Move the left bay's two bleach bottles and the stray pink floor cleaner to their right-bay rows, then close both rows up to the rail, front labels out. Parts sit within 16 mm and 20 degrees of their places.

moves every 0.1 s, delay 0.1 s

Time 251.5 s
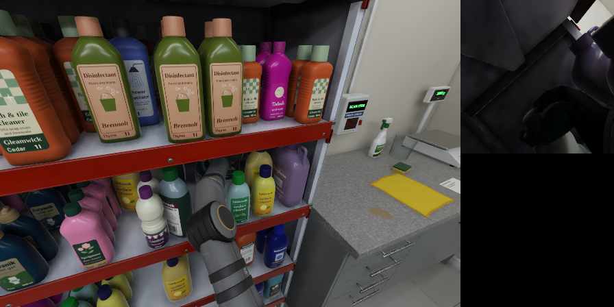C530 R530586439525497597597496475045t513511604i520568605m505568605e489589322 E469529

hold
Rt500504500i500497500m500497500
Rt500506500i500495500m500495500
Rm500495500
Rt500505500i500495500m500495500
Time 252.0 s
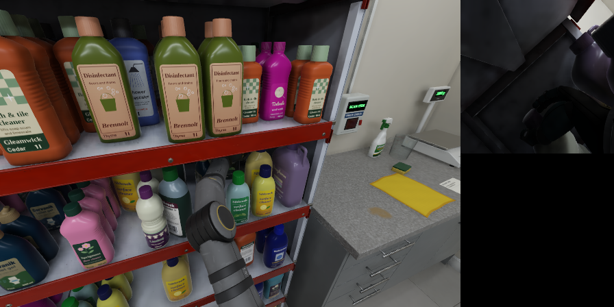C530 R529586439524496597597496476038t513514604i520565605m505565605e489589322 E469529

Rt500504500i500496500m500495500
Rt500504500i500496500m500495500
Rt500504500i500496500m500495500
Rt500499500i500496500m500495500
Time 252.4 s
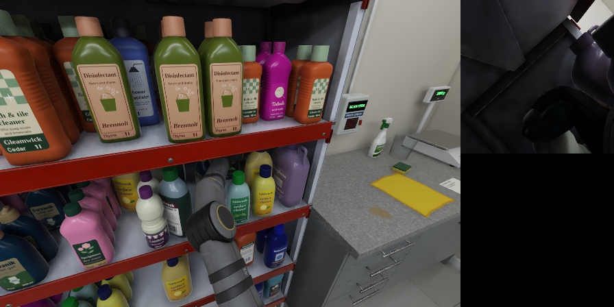C530 R529586439524496597597496476028t513518605i520559605m505559606e489589322 E469529

Ri500496500m500499500
Rt500507499i500499500m500497499
Rt501515497i500497499m500495498
Rt501521495i499494499m500492497
R500499500t501518495i499493498
R500495500t501518495i499491498m499490496
R501492500
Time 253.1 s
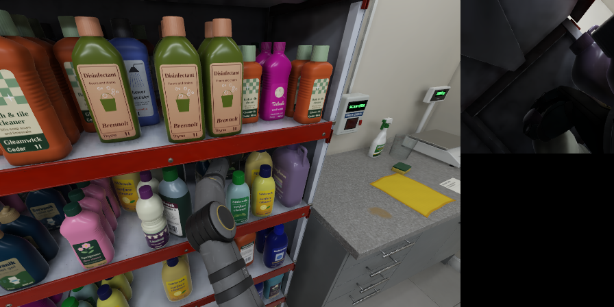C530 R529586439524497597597496476025t513521604i520558605m505558605e489588322 E469529

R501492500
Re499501500
hold
hold
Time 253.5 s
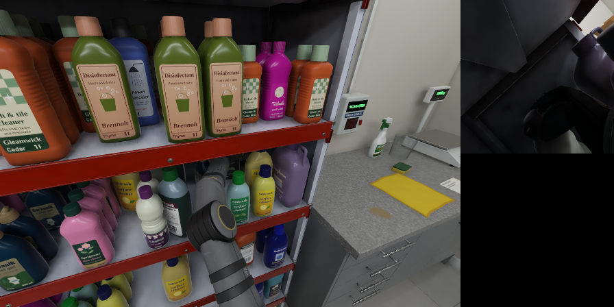C530 R529585439524497597597496476024t511520604i520557605m505558605e489588322 E469529

Rt504518495
hold
hold
R501497499
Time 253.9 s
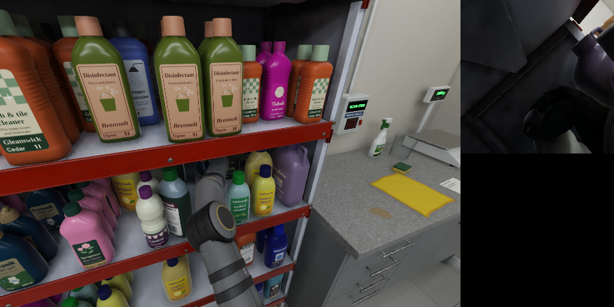C530 R529585439524497597597496476024t512520604i520557605m505558605e489588322 E469529

R501497498
hold
hold
hold
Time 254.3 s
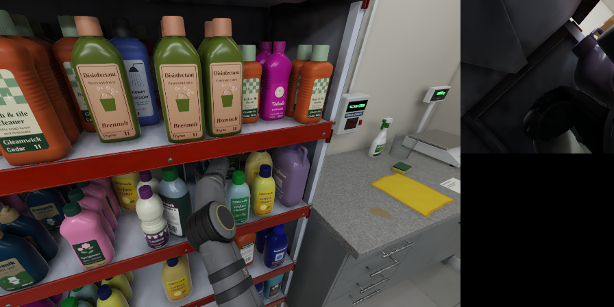C530 R530584439524497597597496476025t512520604i520557605m505558605e489588322 E469529

hold
hold
hold
Rt505518495
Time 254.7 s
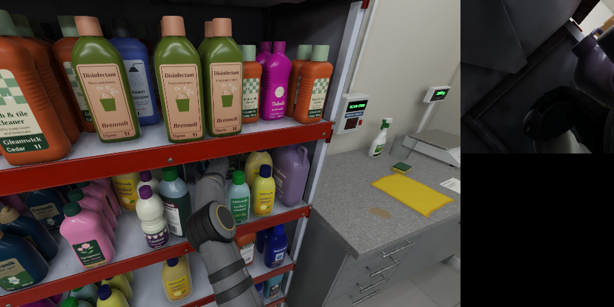C530 R530584439524497597597496476025t512520604i520557605m505557605e489588322 E469529

R499498497
R497496494
R492493487
R488492481
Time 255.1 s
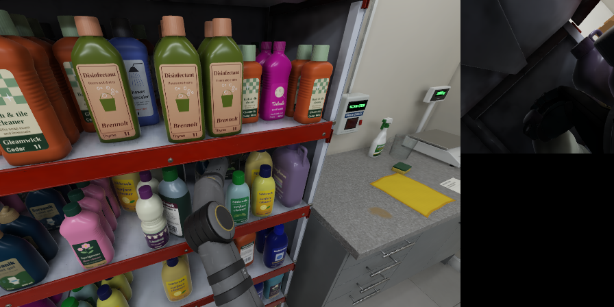C530 R528583437524497597597496476025t513520605i520557605m505557605e488586319 E469529

R482490475
R478490471
R476490469e485484471
R477491470500500500500
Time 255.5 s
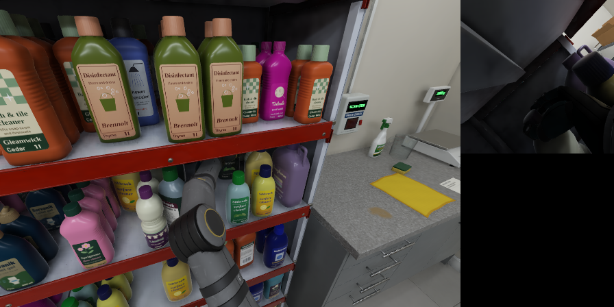C530 R521580427524496597597496476025t513520605i520557605m505557605e483580310 E469529

R478492472500497500500
R480493474500494500500
R481493474500490500500
R481493474500486501500
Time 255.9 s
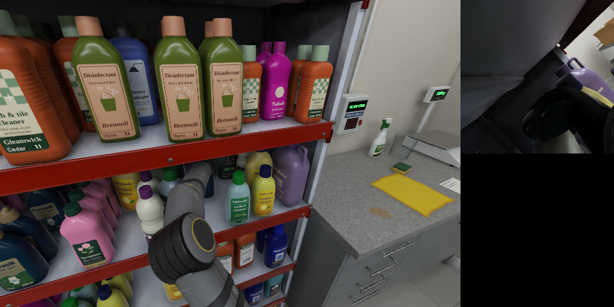C530 R513578417517497599598496483025t513520605i520557605m505557605e480574298 E469529

R481494473500483501500e507478458
R481495471500481500500
R479498467500483500500
R477502464500486500500
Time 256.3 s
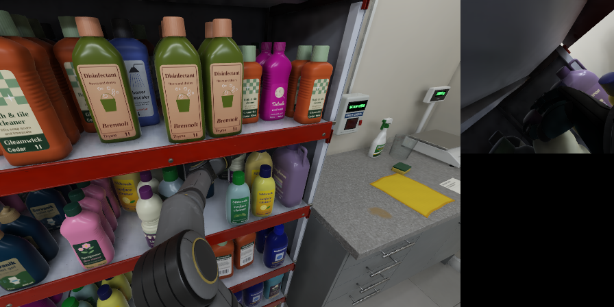C530 R504577406494497600600496506025t513520605i520557605m505557605e485566282 E469529

R475507463500490500500
R474510464500492500500
R474512468500494500500t502519495m501491498
R476513471500494500500
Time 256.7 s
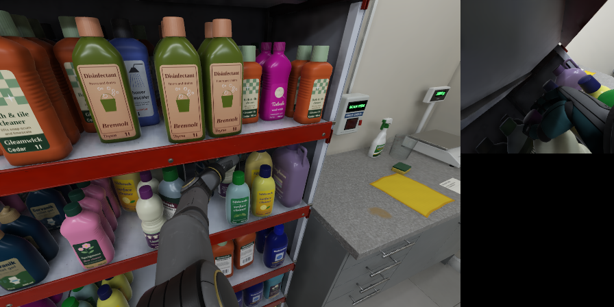C530 R494581393482497598598497518024t513520605i520557605m505557605e490562269 E469529

R478510475500492500500
R480507478501489500500
R483503482501487500500
R485500485500486500500
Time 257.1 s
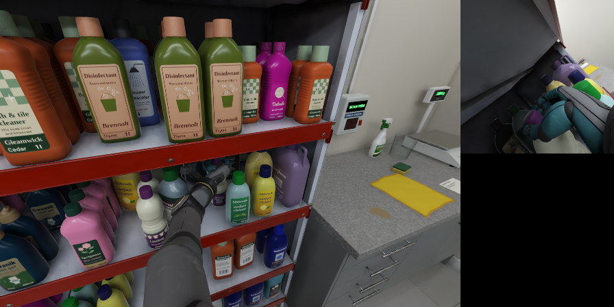C530 R486584384469497595595497530024t512520605i520557605m506558606e490564259 E469529

R487498489500487500500
R489498493500488500500
R491498497500491500500
R493499499500493500500t504518495m499490496
